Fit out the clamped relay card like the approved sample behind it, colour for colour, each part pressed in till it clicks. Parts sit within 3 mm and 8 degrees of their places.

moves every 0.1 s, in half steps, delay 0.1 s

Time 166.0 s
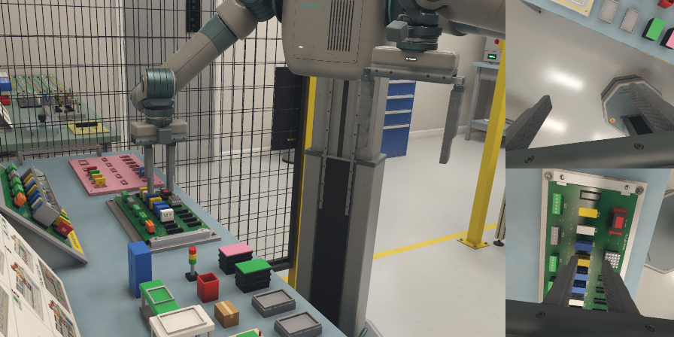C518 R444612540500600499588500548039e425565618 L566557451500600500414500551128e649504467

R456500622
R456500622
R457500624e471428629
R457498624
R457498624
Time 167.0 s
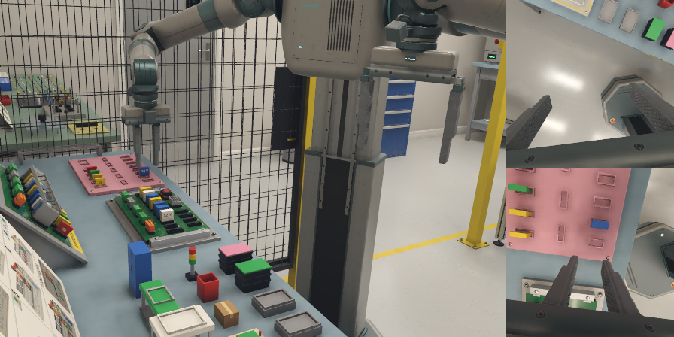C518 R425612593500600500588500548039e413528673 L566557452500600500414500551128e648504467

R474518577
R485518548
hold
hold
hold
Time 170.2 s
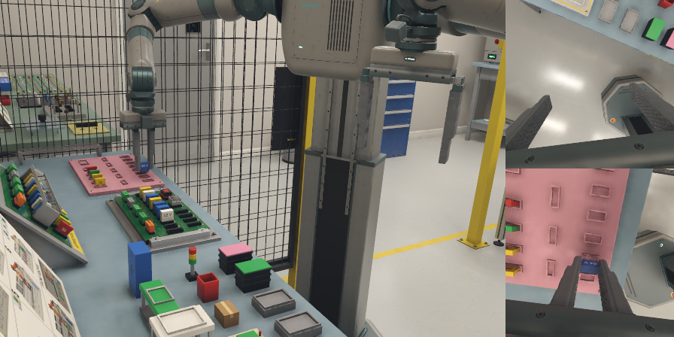C518 R421618605499600499588501548028e411509678 L566557452500600500414500551128e648504467

R539446405
R545466387
R547486376
R548494372e523664373
R550496373e520632359
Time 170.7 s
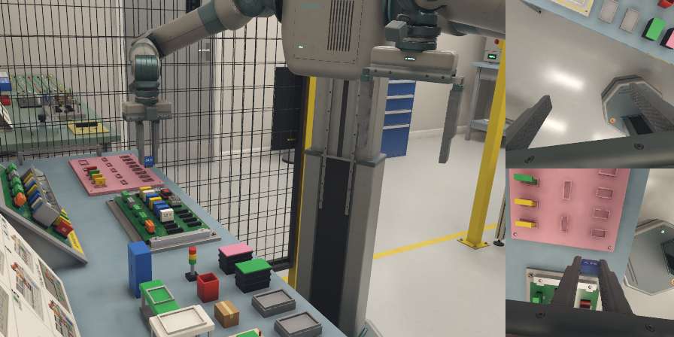C518 R429609583500600500588500548028e414534670 L566557452500600500414500551128e648504467

R550496373
R551498374
R550498376
R549498378
R547498376
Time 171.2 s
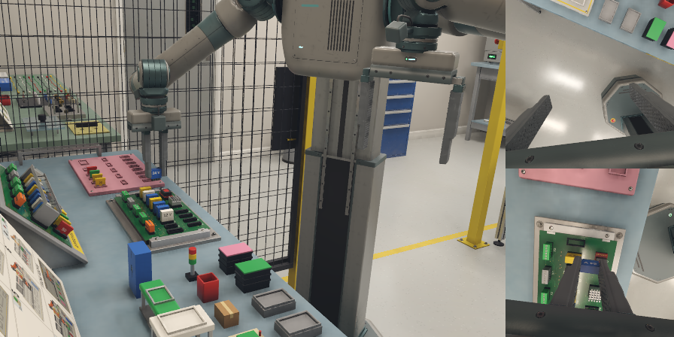C518 R439609556500600500588500548028e419558639 L566558451500600500414500551128e648504467

R547498376
R547498376
R547496376e538514365
R547500376e539506371
R545510380
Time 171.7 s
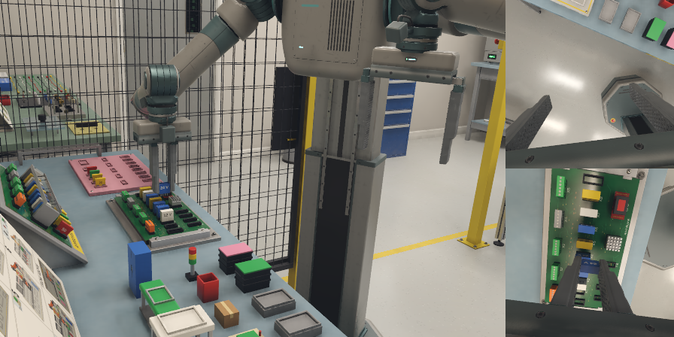C518 R450609528500600500588500548028e428567609 L566558451500600500414500551128e648504467

R541524392
R528538427
R516546465
R503536492
hold
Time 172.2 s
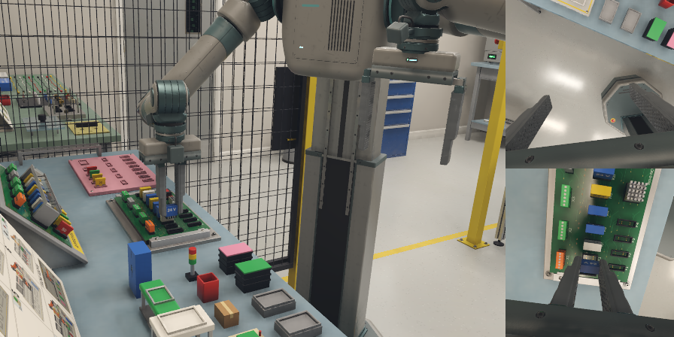C518 R457615510500600500588500548028e436568590 L566558451500600500414500551128e649504467

hold
hold
hold
hold
R500498503
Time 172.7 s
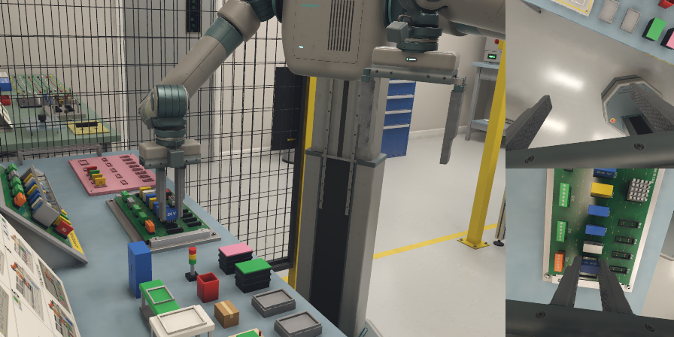C518 R456617510500600500588501548028e437569591 L566558451500600500414500551128e649504467

hold
R498498503
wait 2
R500504503
R500512503501498498500
R502520504
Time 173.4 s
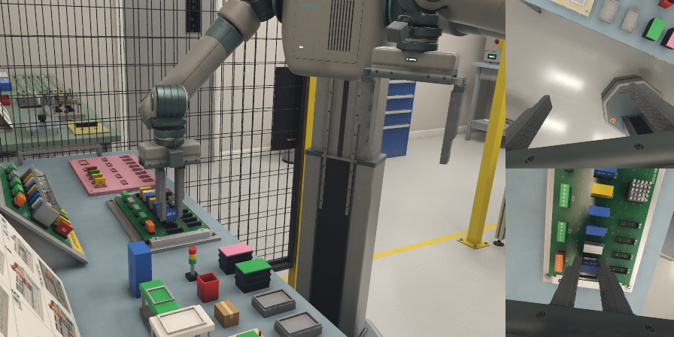C518 R456617510500600500588500548028e437569591 L566558451500600500414500551128e649504467

R499524504
R500530507
R500536510
R499534512
R499530512
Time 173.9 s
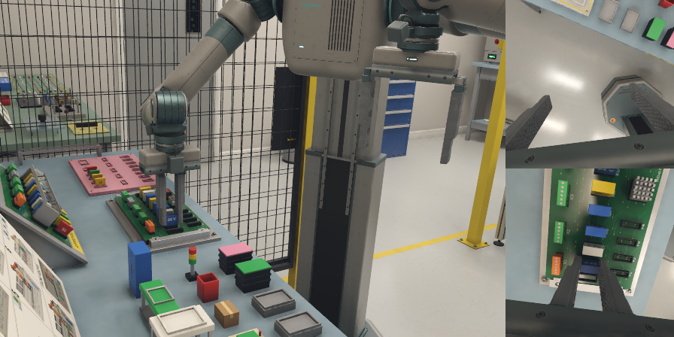C518 R456620510500600500587500549028e438570592 L567557451500600500414500551128e649504467

R498514506e497500500
R498496503e495494494
R499492502
hold
hold
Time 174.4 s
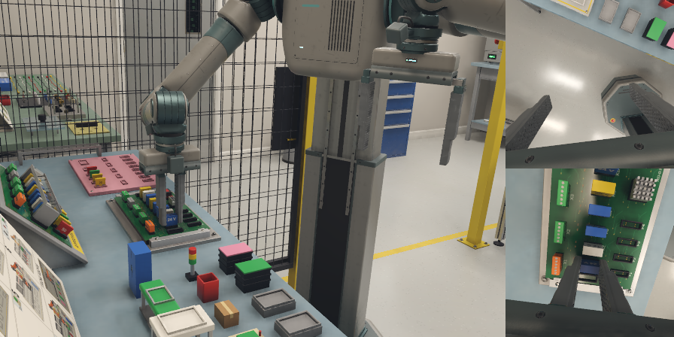C518 R456620510500600500587500549028e437569592 L566558451500600500414500551128e648504467

hold
hold
R500498503500500500500
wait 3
R500498503500500500510
R500498503500500500508
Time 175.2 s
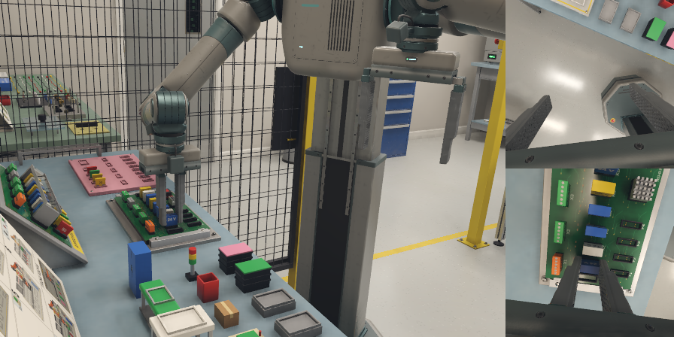C518 R456620510500600500587500549028e437569592 L566558451500600500414500551128e649504467

R499496504
R495476506
R489452512
R467446535
R446460565
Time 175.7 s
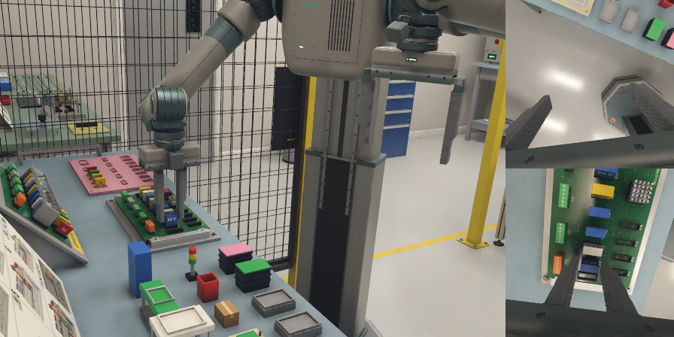C518 R456617511500600499587500549036e436569592 L566558451500600500414500551128e649504467

R426480589503502500500e447482583
R417492598501502498503e445478596
R414496598e447474600
R416500599e452472604
R417498598e458468603
